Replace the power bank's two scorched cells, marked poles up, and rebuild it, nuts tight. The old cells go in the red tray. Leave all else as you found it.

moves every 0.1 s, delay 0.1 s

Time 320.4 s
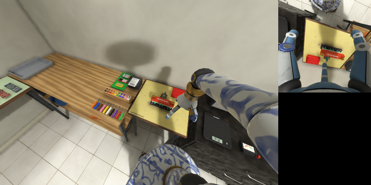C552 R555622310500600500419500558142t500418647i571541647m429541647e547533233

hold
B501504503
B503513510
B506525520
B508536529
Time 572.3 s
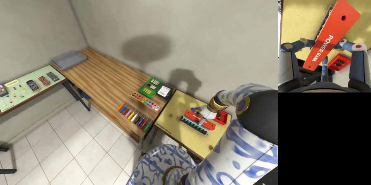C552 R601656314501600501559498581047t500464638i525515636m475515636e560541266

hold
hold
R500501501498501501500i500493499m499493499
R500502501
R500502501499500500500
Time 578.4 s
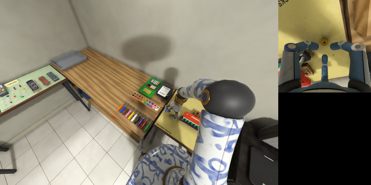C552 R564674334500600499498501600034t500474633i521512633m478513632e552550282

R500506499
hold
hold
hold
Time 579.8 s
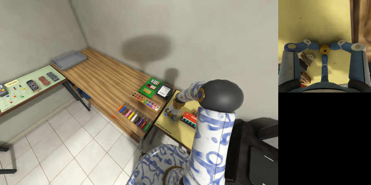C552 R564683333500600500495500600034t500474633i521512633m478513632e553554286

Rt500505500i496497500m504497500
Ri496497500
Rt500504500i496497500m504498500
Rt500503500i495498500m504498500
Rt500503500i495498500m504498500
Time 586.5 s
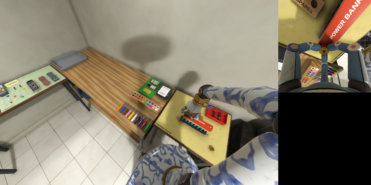C552 R584655323500600500435500424020t500481632i516507632m485509631e576543259

R500500500500558500500
R500500500500558500500
R500500500500558500500
R500500500500557500500
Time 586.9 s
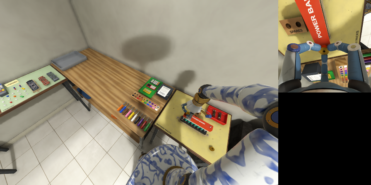C552 R584655324500600500400500498020t500481632i515507632m484509632e571542261

R501500499500557500500
R501500499500558500500
R500500499501558500500
R500500499501558500500
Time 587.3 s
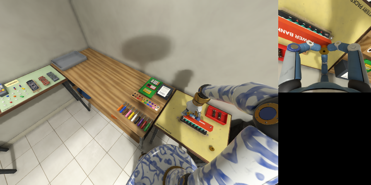C552 R584655324500600500431500573020t500481632i515507632m484509632e567542263

R500500499500558501500
R500500500500557501500
R500501500500557500500
R500500500500558500500
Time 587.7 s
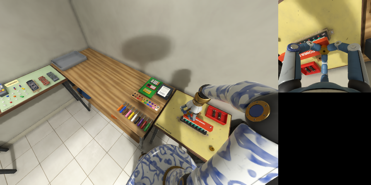C552 R584655323500600500507500600020t500481632i515507632m484509632e563541264

R500500500500558500500
R500501500500558500500i492496495m507494496
R499500500500558500500
R499500500501558500500
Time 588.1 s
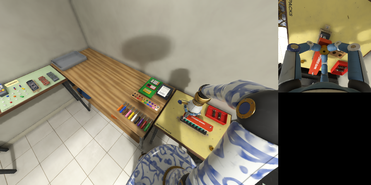C552 R584656324500600500579500561020t500481632i515508632m484508632e560541266

R500500500501557500500
R499500499500558500500
R499501500500557500500
R499501500500558500500
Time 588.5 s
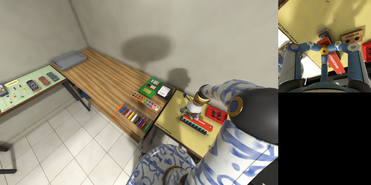C552 R584656323500600500598500482020t500481632i515508632m484508632e556542267

R499500500500558500500
R499500500500558500500
R499500500500557500500
R499500500500554500500
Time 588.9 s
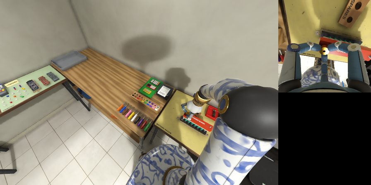C552 R584656323499600500561500421020t500481632i515508632m484508632e552542269

R500500501500534499500
R500500501500513499500
hold
R500500501500500500500
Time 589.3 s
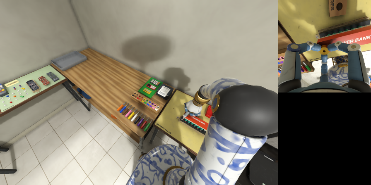C552 R584656323500600500514500401020t500481632i515508632m484508632e549543270

Rt500504498i494496496m506496496
R499500500500501500500t500501499i498499499m502499499
Rt500499500i501500500m499500500
R500501501500493500500t500499500i501500500m499500500
R500501501500482500500t500498500i501501500m498500500
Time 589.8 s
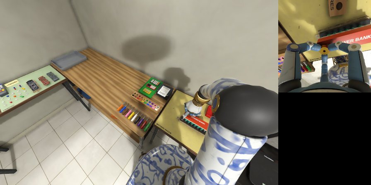C552 R584656323500600500513500401021t500480632i516509632m484509632e549542270

R500500500500465500500t500497500i501501500m498501500
R500500500500451500500i502501500m497501500
R501500500500444500500t500499500i502500499
R500499500500443500500i502501499m498501500
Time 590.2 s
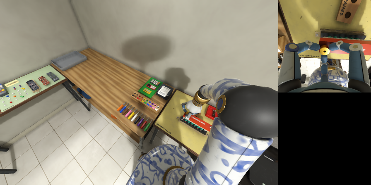C552 R584656324500600500556500417027t500477632i518510633m481510632e552542269

R500499499500443500500m499501500
R500500499500442500500i501501500m500501500
R500500500499442500500m500501500
R500500500499442500500
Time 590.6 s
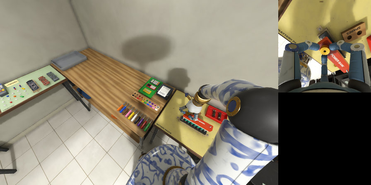C552 R584656323500600500599500485030t500477632i520511632m480511632e556541267

R500500500500442500500t500500501
R501500500500443500500
R500499500500443500500
R500500500500442500500
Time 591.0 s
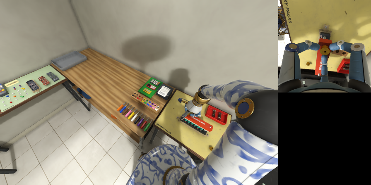C552 R584656323500600500577500564030t500477633i520511632m480511632e560541266

R500500500500442500500
R500500500500442500500
R500499500499443500500
R500500500499443500500
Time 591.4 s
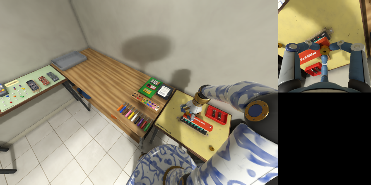C552 R584656323500600500504500600030t500477633i520511632m480511632e563541264

R500500500500443500500
R500500499500442500500
R500500499500442500500
R500500500500443500500
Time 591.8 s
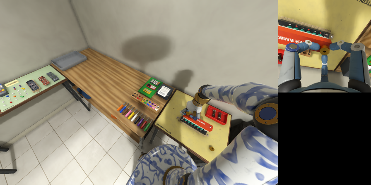C552 R584656323500600500437500577030t500477633i520511632m480511632e567542262

R500500500500443500500
R500499500500442500500
R500499500500442500500e507501498
R500500500500442500500
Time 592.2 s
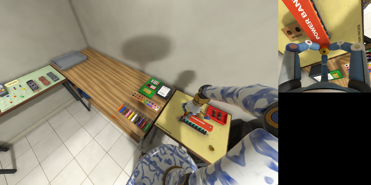C552 R584656323500600500400500494030t500477633i520511632m480511632e571542261

R500500500500443499500
R501500500500443499500
R500500500500443500500
R500500500500446500500e519506493
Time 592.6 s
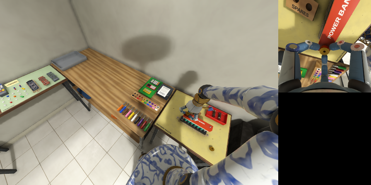C552 R584656323500600500437500422030t500477633i520511632m480511632e575543260

R500500500500465500500
R500499500500487500500
R499500500
hold
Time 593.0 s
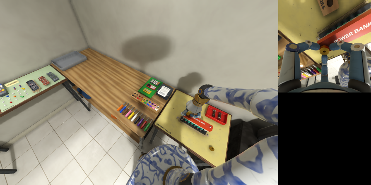C552 R584655323500600500485500401030t500477633i520511632m480511632e580545258

hold
hold
R500499500500502500500t500505500i496498501m504498501e504501499
R500499500500503500500e505502498
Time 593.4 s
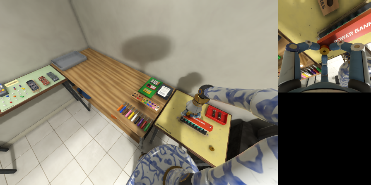C552 R584656323500600500484500401030t500477633i520511632m480511632e580545258

R500500500500504500500t500505500i496498500m504498500e505502498
R500500500500504500500t500499500i495498500m505497500e504501499
R500500499500506500500t500500498i497499498m503498498
R500500499500511500500t500503497i494497496m506497496
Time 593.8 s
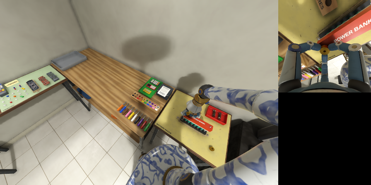C552 R584656323500600500478500402023t500480633i517509633m484509634e582545257

R500500500500529500500t500505497m506496495
R500500500500547500500
R500499500500555500500t500505498i494497497
R500499500500558500500i493497496m506496496
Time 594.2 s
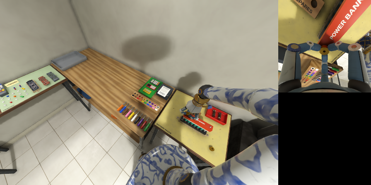C552 R584656323500600500435500424021t500481632i516508632m485509632e579544258

R500499500500558500500t500506497i492496495m507495495
R500499500500558500500
R500499500501557500500
R501499500501557500500
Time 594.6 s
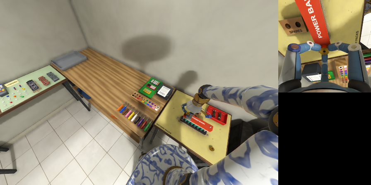C552 R584656323500600500401500487020t500481632i516508632m485509632e574543260

R500499499500558500500m507494495
R500499500500558500500
R500499500500558500500
R500500500500558500500
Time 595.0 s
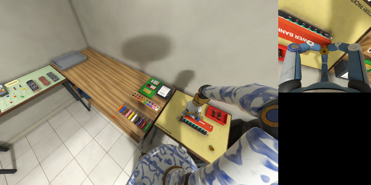C552 R584656323500600500424500565020t500481632i516508632m485509632e569542262

R500500499500557500500
R500499499500557500500
R500499499501558500500
R500500500501558500500
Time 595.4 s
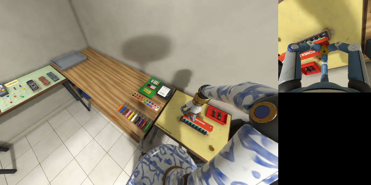C552 R584656323500600500497500600020t500481632i516508632m484509632e565542263

R500500500500558501500
R500499500500557501500
R500499500500557500500
R499500499500557499500
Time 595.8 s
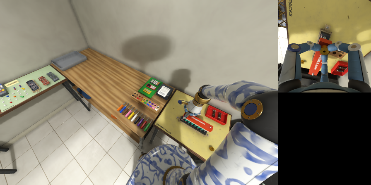C552 R584656323499600500579501561020t500481632i516508632m484509632e562541265

R499500500500558500500
R499499500501558500500
R500499500501558500500
R500499499500557500500
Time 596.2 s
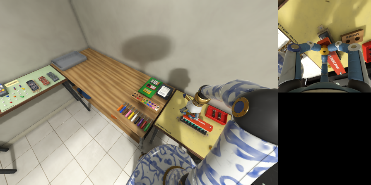C552 R584656323500600500600500492020t500481632i516508632m484509632e558542266

R500500500500558500500
R500500500500558500500
R500499500500558500500
R500499500500554500500
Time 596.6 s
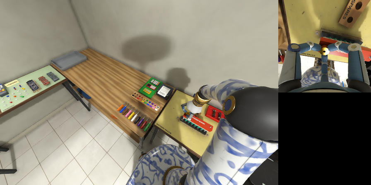C552 R584656323499600500552501415020t500481632i516508632m484509632e554542268

R500499500500535499500
hold
R500499499500502500500t500505497i494496496m506494495
Rt500504498i496497497m504495497
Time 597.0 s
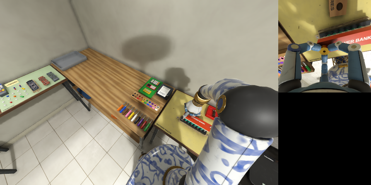C552 R584656323500600500514500401020t500481632i516508632m484509632e551542269

Rt500503499i497498498m503496498
R500499500500501500500t500501499i498500499m501499499
Rt500500499i500501500m500501500
R500500500500494500500t500499500i501501500m499501500
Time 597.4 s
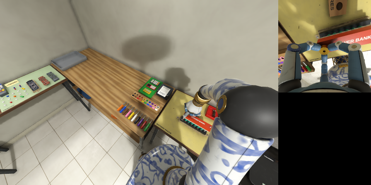C552 R584656323500600500513500401022t500480633i516508632m484509633e551542269

R500500500500482500500t500499500i501501500m499501500
R500500500500465500500t500498500i502501500m498501500
R500500500500451500500t500497499i503501499m497502499
R500499500500444500500
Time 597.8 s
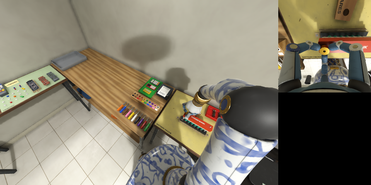C552 R584656323500600500547500412026t500478632i518510632m482510633e553542268

R500499500500443500500t500499500i502501500m498501500
R500500500500442500500
R500500500500442500500i500501501
R500500500500443500500
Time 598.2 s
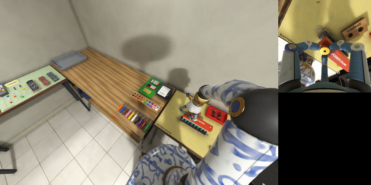C552 R584656323500600500597500475030t500476632i520511632m480511632e557542267

R500500500500443500500
R501500500500442500500
R501499500500442500500
R500499500500443499500
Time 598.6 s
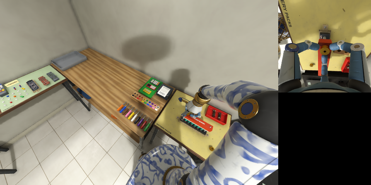C552 R584656323500600500583500555031t500476632i520511633m480511632e560541265

R499500500500443499500
R500500500499442500500
R500500500499442500500
R500500500500443500500
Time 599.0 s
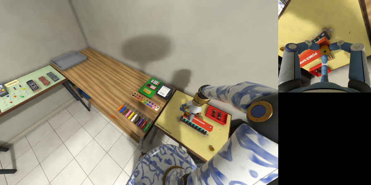C552 R584656323500600500525500597031t500477632i520511633m480511632e564541264

R500500499500442500500
R501500500499443500500
R500500500499443500500
R499500500500443500500
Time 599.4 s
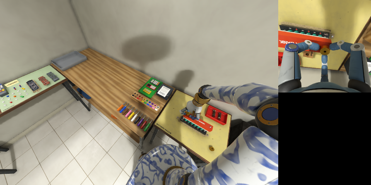C552 R584656323500600500437500577031t500477632i520511633m480511632e568542262

R500499499500442500500
R500499500500442500500
R500500500500443500500
R500500500500442500500
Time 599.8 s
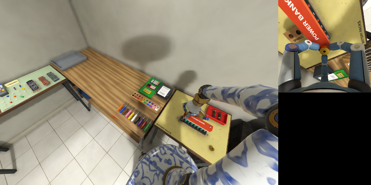C552 R584656323500600500400500505031t500477632i520511633m480511632e572542261

R500500500500442500500
R500500500500443500500
R500500500500443500500
R500500500500443500500
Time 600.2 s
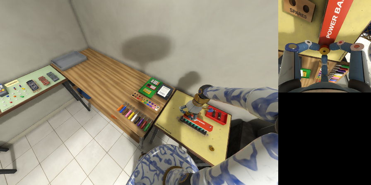C552 R584656323500600500430500429031t500477632i520511633m480511632e577544259

R500500500500446500500
R500500500500465500500e514505495
hold
hold
